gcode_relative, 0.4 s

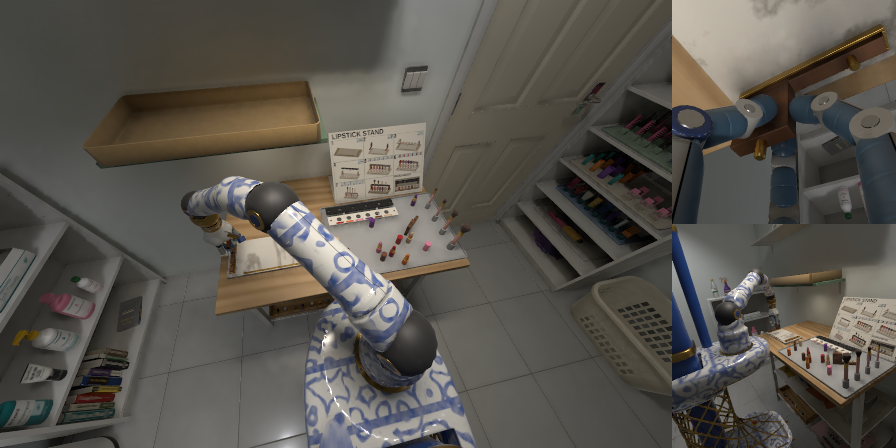R 497 437 66, 7 5 -100, -51 86 1, 10, tips 0 -14 145, 11 7 145, -11 6 146. Base. Head -11 54. Camera 12 137 771, 58 -12 -80, -20 -98 0

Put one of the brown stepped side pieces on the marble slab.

G91 G1 X0.1 Y-0.3 Z0.6 A0.0 B0.0 C0.0 S13.6
M100 (thumb) 1.0 -12.0 5.0
M100 (index) 6.0 3.8 2.0
M100 (middle) -9.7 11.5 6.4
